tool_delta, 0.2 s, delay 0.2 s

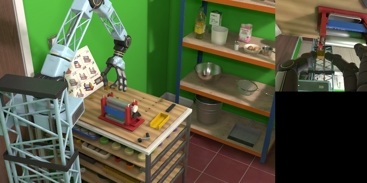R -173 1129 1991, -29 81 -50, 88 1 -48, 18, tips 0 -22 175, 30 95 176, 0 19 177, -30 94 176. Base. Camera 1347, 0 51 86, 100 0 0

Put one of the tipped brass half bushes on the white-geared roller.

R512501530496497506486t500510496i500500500m500485494r500500500 B500500500
